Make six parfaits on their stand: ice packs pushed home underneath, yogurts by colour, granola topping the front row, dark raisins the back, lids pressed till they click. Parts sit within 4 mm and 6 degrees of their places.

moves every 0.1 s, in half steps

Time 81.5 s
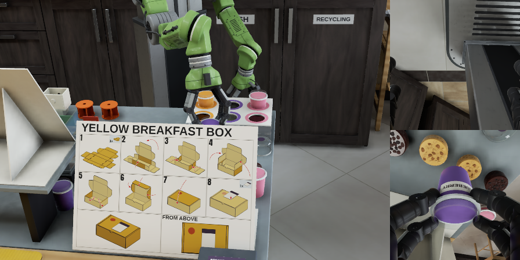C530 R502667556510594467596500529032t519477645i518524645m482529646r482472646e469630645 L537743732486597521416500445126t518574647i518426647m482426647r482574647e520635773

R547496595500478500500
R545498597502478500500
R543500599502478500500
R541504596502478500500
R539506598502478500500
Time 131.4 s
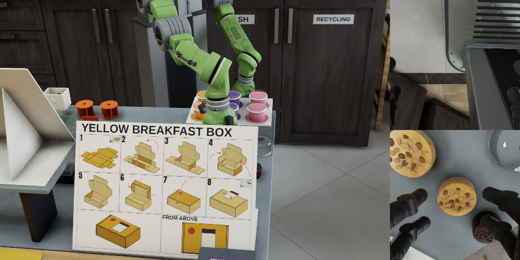C530 R510693549505600493582500557056t519465646i518536647m482537646r482463647e478628625 L537751732486597521416500445126t518574647i518426647m482426647r482574647e520642773

R506534505t500512500i500488500m500488500r500512500
R504534504t500512500i500488500m500488500r500512500
R502524504t500511500i500488500m500488500r500512500
R500508502t500502499i500497499m500497499r500503499
Rt499505498i500491497m500491497r500509497
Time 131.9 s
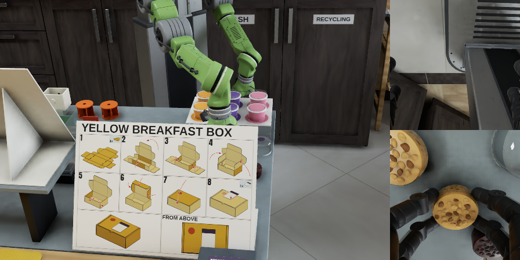C530 R511699549505600493582500557035t519475647i518526647m482527647r482474647e479629625 L537751732486597521416500445126t518574647i518426647m482426647r482574647e520642773

Rt499509496i500485494m500484494r500515494
Rt500510496i500485495
hold
Rt500509497m500485496
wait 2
R501484508500502500500
R506460517500504500500
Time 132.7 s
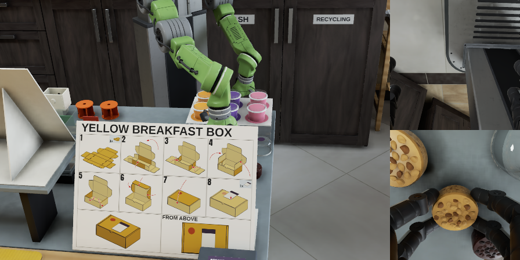C530 R510699550505600493582500557033t519476646i518525646m482526646r482474646e478629626 L537751732486597521416500445126t518574647i518426647m482426647r482574647e520642773

R515436530500508500500
R522422544500514500500
R527420559500520500500
R532426569500522500500
R537436576502524500500
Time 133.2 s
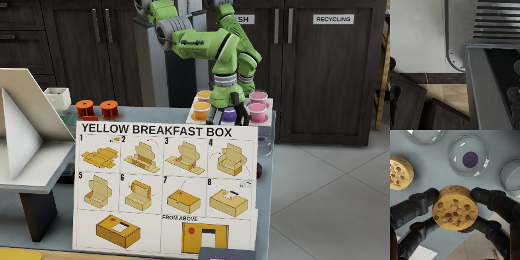C530 R516679563504599491590500544033t519476646i518525646m482526646r482474646e479631636 L537751732486597521416500445126t518574647i518426647m482426647r482574647e520642773

R539446578502526500500
R540454582502528502500e510492543 Le500502500
R542462586502528502500e510490545 Le500504500
R544470591502528500500
R545476593502530500500
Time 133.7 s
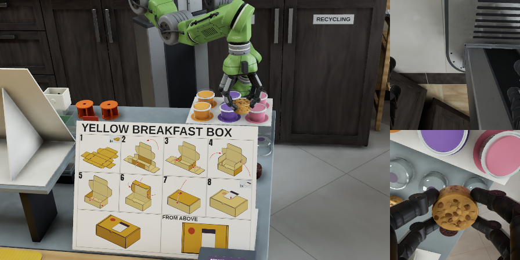C530 R527668585502599490598500520033t519476646i518525646m482526646r482474646e480631649 L537751732486597521416500445126t518574647i518426647m482426647r482574647e520643773

R545484595502530500500
R545492595502530500500e504498541 Le500502500
R545502593502530500500e502492540 Le500504500
R544512591502530498500e503496536
R535516578502526498500
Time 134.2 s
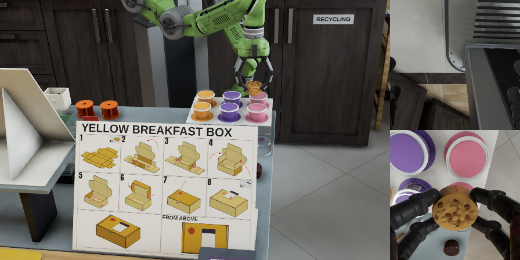C530 R538667611499600490600500492033t519476646i518525646m482526646r482474646e481631660 L537751732486597521416500445126t518574647i518426647m482426647r482574647e520643774

R527516557502518500500
R515512534502510500500
hold
hold
R498500500
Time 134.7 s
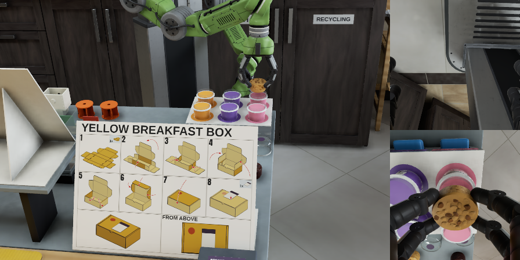C530 R542670619498600491598500483033t519476646i518525646m482526646r482474646e482633663 L537751732486597521416500445126t518574647i518426647m482426647r482574647e520643773

hold
R500502500
R500508500
R502514502
R502516502
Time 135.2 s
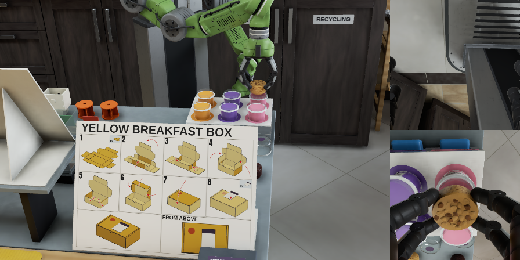C530 R542671619498600491598500483033t519476646i518525646m482526646r482474646e482634663 L537751732486597521416500445126t518574647i518426647m482426647r482574647e520643774

R500516500
R498514500498500498500
R498510502
hold
hold
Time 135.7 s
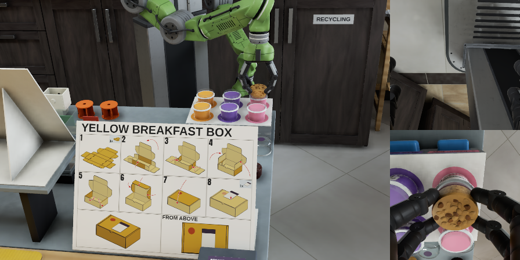C530 R543675619499600491598500483033t519476646i518525646m482526646r482474646e481636663 L537751732486597521416500445126t518574647i518426647m482426647r482574647e520643774

hold
hold
R498502500
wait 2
R498502502t499506499i500491498m500490498r500510498
R498504502t500501500i500498500m500498500r500502500
Rt500499500i500501500m500501500r500499500
Rt500499500i500501500m500501500r500499500
Rt500498500i500502500m500502500r500498500
Rt500498500i500502500m500502500r500498500
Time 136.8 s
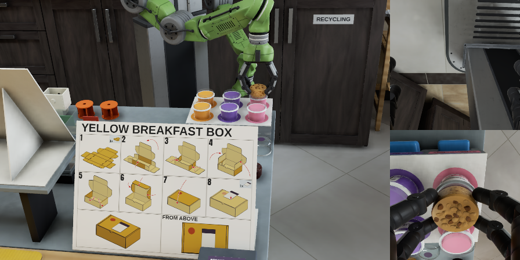C530 R542675619499600491598500483038t519474646i518527646m482528646r482472646e481636663 L537751732486597521416500445126t518574647i518426647m482426647r482574647e520643773

Rt500492500i500507500m500507500r500493500
Rt500488500i500512500m500511500r500488500
Rr500490500
Rt499494500
hold
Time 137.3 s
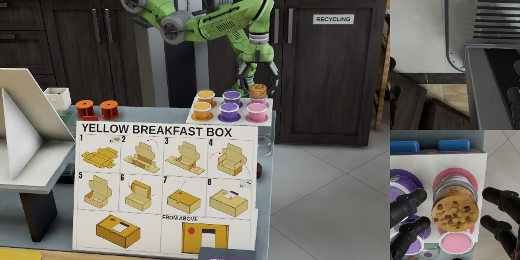C530 R542675619499600491598500483062t519461646i518539646m482539646r482461646e481636663 L537751732486597521416500445126t518574647i518426647m482426647r482574647e520643774

R500494500
R498474500
R498454500
R494454495500496500500
R487468487500492500500e496468496 Le500502500
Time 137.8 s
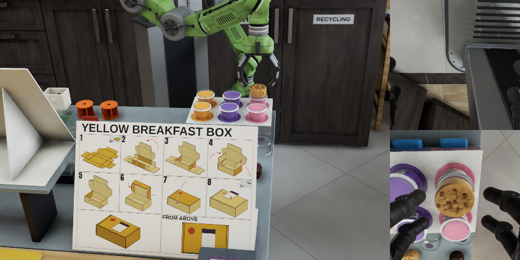C530 R542668619499600491599499484063t518460646i518540646m482540646r482460646e481632663 L537751732486597521416500445126t518574647i518426647m482426647r482574647e520643773

R475482471500480502500
R462490456500470502500
R455498447500464500500
R453502447500462500500
R453504445500462500500
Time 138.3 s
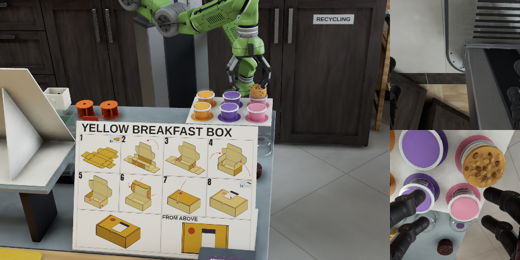C530 R533666607501600491599500511063t518460646i518540646m482540646r482460646e477629660 L537751732486597521416500445126t518574647i518426647m482426647r482574647e520643774

R453506445500462500500
R453508447500462500500
R453510447500462502500
R453512445498462502500
R453514445498462500500
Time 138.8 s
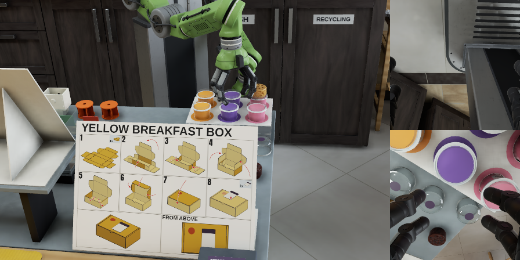C530 R521668592504600492589500546063t518460646i518540646m482540646r482460646e474628655 L537751732486597521417500445126t518574647i518426647m482426647r482574647e520643774

R453516447500462500500
R455518447498462500500
R453522447498462500500
R453522447498462500500
R453526445498462500500
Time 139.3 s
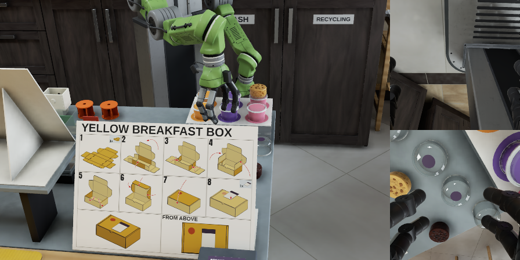C530 R508674576507600495566499575063t518460646i518540646m482540646r482460646e471627648 L537751732486597521416500445126t518574647i518426647m482426647r482574647e520643774

R453530445498462502500
R455532447498462502500
R455536447500462500500
R455542447500462500500
R455546449498462500500
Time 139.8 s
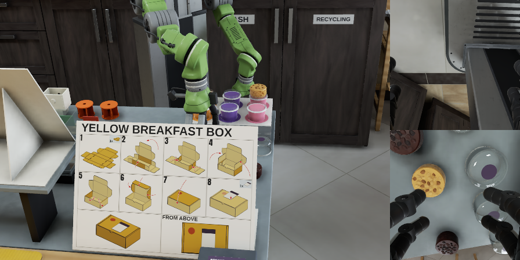C530 R496684561508600498535499594063t518460646i518540646m482540646r482460646e469626636 L537751732486597521416500445126t518574647i518426647m482426647r482574647e520643774

R464542458496470500500
R473534471498478500500
R485518487498488500500
R496504498
hold
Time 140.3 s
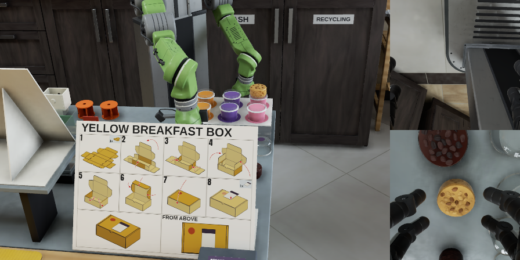C530 R490692554509600499517499598063t518460646i518540646m482540646r482460646e468625630 L537751732486597521417500445126t518574647i518426647m482426647r482574647e520643774

hold
hold
hold
hold
R502496502
R502496502
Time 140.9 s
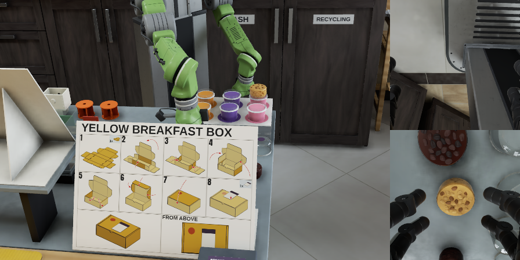C530 R490691554509600499518500598063t518460646i518540646m482540646r482460646e468625630 L537751732486597521416500445126t518574647i518426647m482426647r482574647e520643774

hold
hold
R502514502t500505500i500494500m500494500r500506500
R506530503t500511500i500489500m500489500r500511500
R504536500t500512500i500488500m500488500r500512500
R502532502t500511500i500488500m500488500r500512500
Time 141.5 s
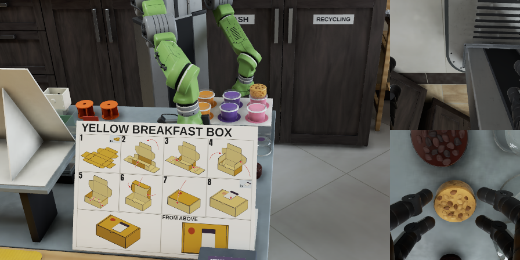C530 R491697554509600499518500598045t518470646i518531646m482531646r482469646e468627629 L537751732486597521416500445126t518574647i518426647m482426647r482574647e520643774

R500520502t500511500i500488500m500488500r500512500
Rt500501500i500498500m500498500r500501500
Rt500504498i500492497m500492497r500506497
Rt500508497i500486495m500485495r500513496
R500500502t500510497i500485495m500485495r500515495
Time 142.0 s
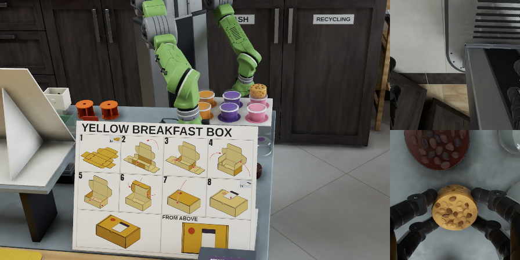C530 R491699554509600499518500598036t518474646i518526646m482526646r482474646e468628629 L537751732486597521416500445126t518574647i518426647m482426647r482574647e520643774

hold
hold
R505472511500506500500
R510446523500514500500
R516426540500524500500
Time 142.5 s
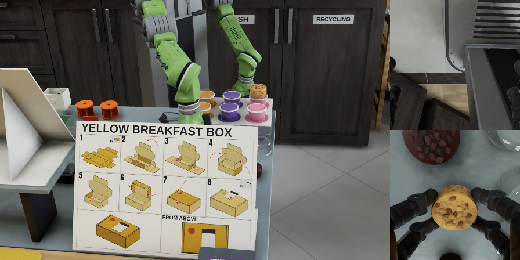C530 R492694556509600498522500597035t518474646i518525646m482525646r482474646e468628632 L537751732486597521416500445126t518574647i518426647m482426647r482574647e520643774

R523420552500532500500
R527428559500538500500
R527440559502538500500
R527450559502538500500e504490543 Le500500500
R527458559502538500500
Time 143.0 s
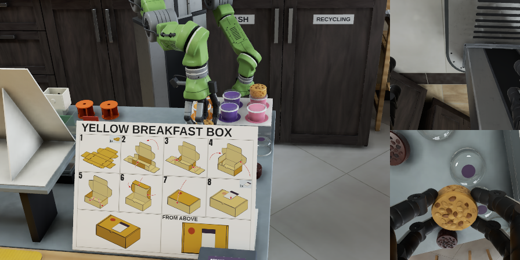C530 R498677569508600494550501587035t518474646i518525646m482525646r482474646e468627646 L537751732486597521416500445126t518574647i518426647m482426647r482574647e520643774

R527466559502538500500
R527470559502540500500
R526474561502540500500
R526478561502538500500
R527482559502538500500
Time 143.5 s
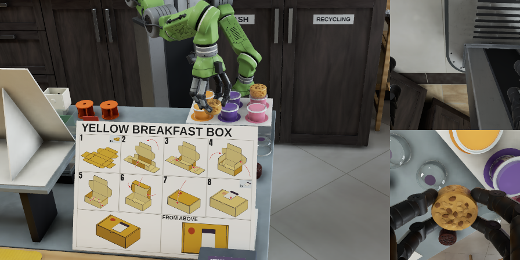C530 R505669585505600492578501563035t518474646i518525646m482525646r482474646e468628657 L537751732486597521416500445126t518574647i518426647m482426647r482574647e520643774

R527484559502538498500
R527488559502538498500
R527492559502538500500
R527496559502538500500
R527498557502538500500
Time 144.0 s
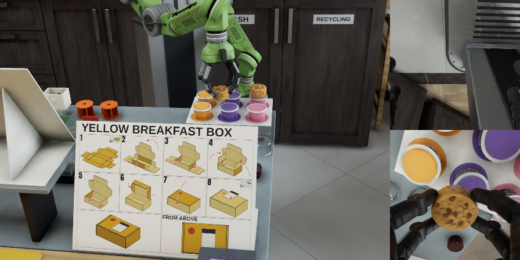C530 R512666603502600491596500528035t518474646i518525646m482525646r482474646e467630666 L537751732486597521416500445126t518574647i518426647m482426647r482574647e520643774

R527502557502538500500
R527506559500538500500
R527512557500538500500
R525514555502536498500e492504517
R520514546502530498500e493500513
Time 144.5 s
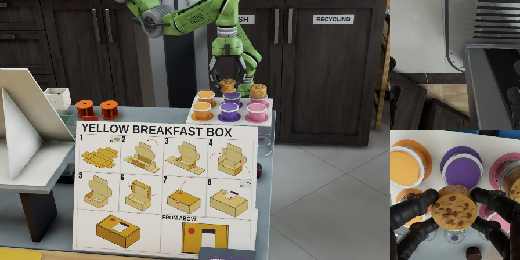C530 R519668618499600491600500492035t518474646i518525646m482525646r482474646e465632671 L537751732486597521416500445126t518574647i518426647m482426647r482574647e520643773

R515512534502522500500e495504510
R508508517500512500500e500506504
R502502504e500502502
hold
hold
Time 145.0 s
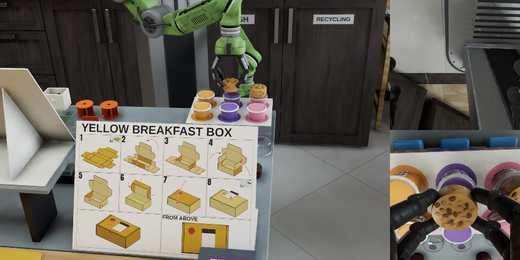C530 R521670623498600491598500482035t518474646i518525646m482525646r482474646e464633672 L537751732486597521416500445126t518574647i518426647m482426647r482574647e520643774

hold
hold
R504506498502500500500
R506512499
R502520498
R500524500
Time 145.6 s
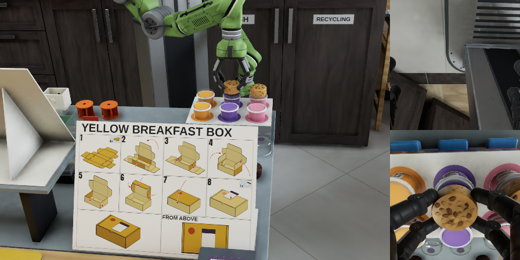C530 R522673622498600492598501482035t518474646i518525646m482525646r482474646e465634672 L537751732486597521416500445126t518574647i518426647m482426647r482574647e520643774

R500516500500500498500
hold
hold
hold
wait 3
R498500500t500510496i501487496m501487496r501514496
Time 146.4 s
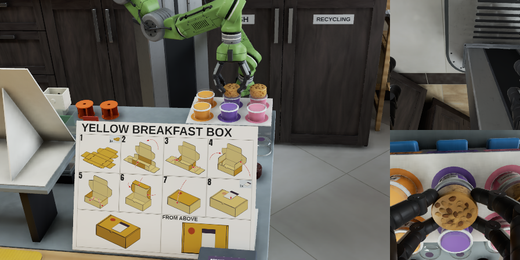C530 R522675622499600492598500482035t518474646i518525646m482525646r482474646e465636672 L537751732486597521416500445126t518574647i518426647m482426647r482574647e520643774

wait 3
Rt500507498i501490497m501490497r501511497
R498502500t500502499i500497499m500497499r500504499
Rt500499500i500501500m500501500r500499500
Rt500499500i500501500m500501500r500499500
Rt500498500i500501500m500501500r500498500
Rt500498500i500502500m500502500r500498500
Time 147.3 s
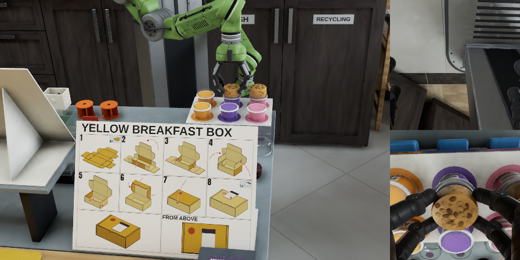C530 R522675622499600492598500482038t519473645i518527646m482527646r482473646e465636672 L537751732486597521416500445126t518574647i518426647m482426647r482574647e520643774

Rt500494500i500507500m500506500r500494500
Rt500488500i500512500m500512500r500489500
Rt500490501
hold
hold
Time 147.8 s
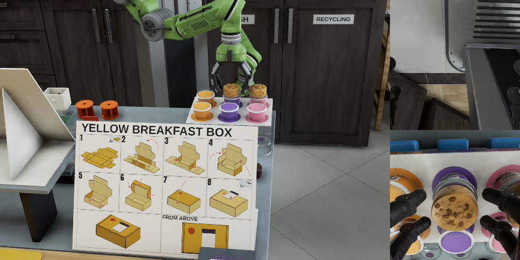C530 R522675622499600492598500482062t519461646i518539646m482539646r482462646e465636672 L537751732486597521416500445126t518574647i518426647m482426647r482574647e520643774

R500476500i500501501m500501501r500498501
R500454500
R495456493500502500500e504460496 Le500500502
R488472481500506502500
R472490457500514500500
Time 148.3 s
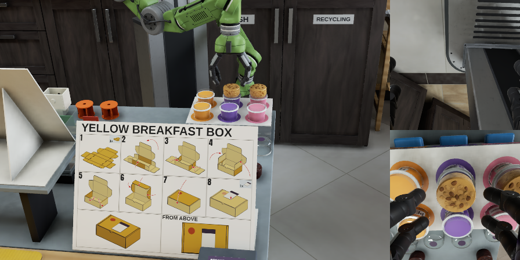C530 R520667620498600492598500480064t519460646i518540647m482540647r482460647e465630671 L537751732486597521416500445126t518574647i518426647m482426647r482574647e520643774

R456502434500522500500
R443510420500528500500
R436512417500530500500
R431516421500530502500
R427516423498530502500
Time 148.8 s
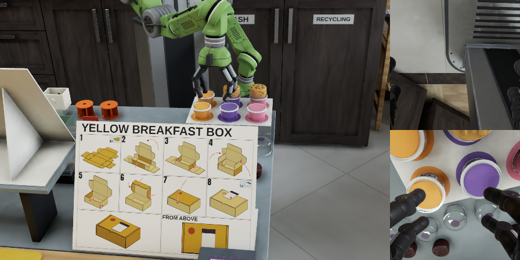C530 R506669600496600494590500456064t519460646i518540647m482540647r482460647e467631664 L537751732486597521416500445126t518574647i518426647m482426647r482574647e520643774

R422516428498530502500
R420518432498528502500
R416518438498528500500e489504471
R413518441498530500500e485502472
R409520447498530502500
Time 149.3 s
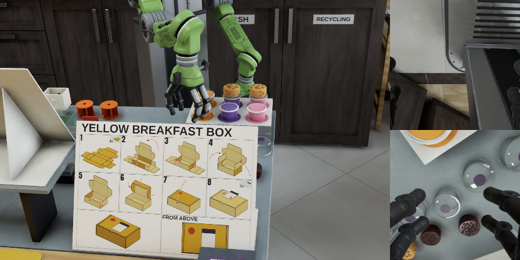C530 R486674583495600495577500436064t519460646i518540647m482540647r482460647e464632655 L537751732486597521416500445126t518574647i518426647m482426647r482574647e520643774

R406522453498530502500
R405520459498530502500
R403520465498530502500
R400522472498528502500
R400524478498528502500
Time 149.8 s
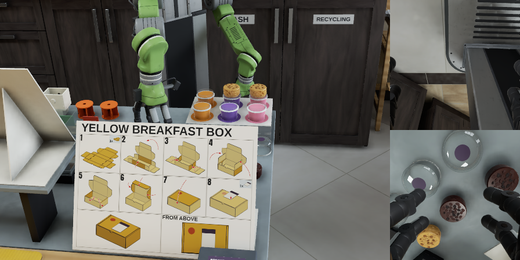C530 R458681570493600497553501415064t519460646i518540647m482540647r482460647e458634647 L537751732486597521416500445126t518574647i518426647m482426647r482574647e520643774

R399526482498530502500
R399526486498530502500
R398528490498528502500
R404528497498526502500
R422526501498522502500
